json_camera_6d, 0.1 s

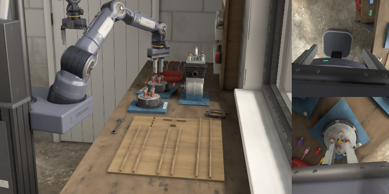R 65 -142 2160, 0 95 31, -84 17 -52, 25. L -348 -266 2014, 0 95 31, 94 11 -31, 110. Base. Camera 668, 0 -95 -31
{"right": {"position": [0.065, -0.142, 2.160], "rotation": [0.549, 0.261, -0.794, -0.836, 0.170, -0.522], "gripper": 0.025}, "left": {"position": [-0.348, -0.266, 2.014], "rotation": [0.332, -0.292, 0.897, 0.943, 0.107, -0.315], "gripper": 0.110}, "base": [0.000, 0.000, 0.000]}

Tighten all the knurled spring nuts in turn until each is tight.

{"right": {"position": [0.060, -0.145, 2.173], "rotation": [0.865, 0.158, -0.476, -0.501, 0.269, -0.823], "gripper": 0.025}, "left": {"position": [-0.348, -0.266, 2.014], "rotation": [0.332, -0.293, 0.896, 0.943, 0.107, -0.315], "gripper": 0.110}, "base": [0.000, 0.000, 0.000]}
